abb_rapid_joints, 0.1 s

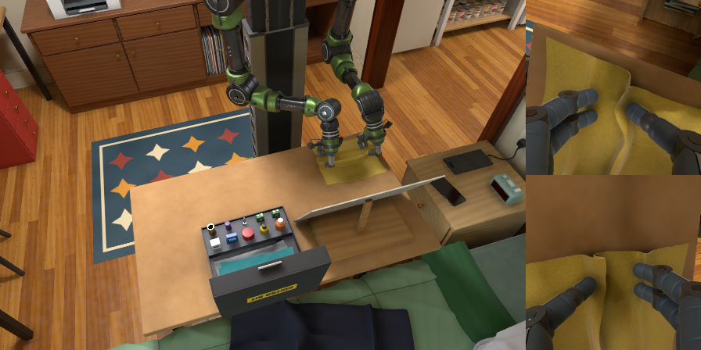R joints -48 -2 101 -23 -80 -129, 367 52 21, -19 0 -98, -98 5 19, 37, tips 0 -26 145, 12 28 146, -12 29 146. L joints -3 -19 116 -12 -70 -164, 373 232 21, -20 4 -98, 96 23 -19, 27, tips 0 21 143, 12 -24 145, -12 -23 145. Torso joints 674. Base. Camera 1300 -439 1198, -61 15 -77, 29 96 -4
T_ROB_R: MoveAbsJ [-48.0,-1.7,100.7,-23.3,-80.5,-128.9], vmax, fine, tool0;
T_ROB_R: g_MoveTo 36.8;
T_ROB_R: Set_thumb [0.0,-25.7,144.7];
T_ROB_R: Set_index [11.5,28.0,146.4];
T_ROB_R: Set_middle [-11.5,28.5,146.3];
T_ROB_L: MoveAbsJ [-3.1,-19.0,116.3,-12.5,-69.6,-164.0], vmax, fine, tool0;
T_ROB_L: g_MoveTo 27.4;
T_ROB_L: Set_thumb [0.0,21.0,143.2];
T_ROB_L: Set_index [11.5,-23.5,145.2];
T_ROB_L: Set_middle [-11.5,-23.4,145.3];
Set_torso [673.9];
Set_base [0.0,0.0,0.0];

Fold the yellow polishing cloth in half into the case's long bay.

T_ROB_R: MoveAbsJ [-48.2,-2.0,100.7,-23.8,-79.8,-128.5], vmax, fine, tool0;
T_ROB_R: g_MoveTo 23.5;
T_ROB_R: Set_thumb [0.0,-19.7,143.7];
T_ROB_R: Set_index [11.5,22.0,145.4];
T_ROB_R: Set_middle [-11.5,21.0,144.6];
T_ROB_L: MoveAbsJ [-3.4,-19.5,116.3,-13.2,-68.4,-163.4], vmax, fine, tool0;
T_ROB_L: g_MoveTo 20.2;
T_ROB_L: Set_thumb [0.0,18.1,143.2];
T_ROB_L: Set_index [11.5,-19.7,144.7];
T_ROB_L: Set_middle [-11.5,-19.5,144.8];
Set_base [0.1,0.1,0.0];
